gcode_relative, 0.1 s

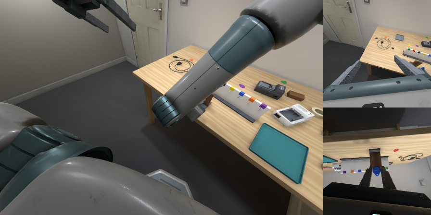R 509 25 115, 84 -27 -47, 41 88 23, 31. L 499 391 346, 75 -11 -65, 0 -99 16, 128. Base. Camera 122 35 470, 57 27 -78, 42 -91 0

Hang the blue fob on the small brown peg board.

T1 G91 G1 X4.3 Y-2.1 Z-10.9 A0.0 B0.0 C0.0 S24.7
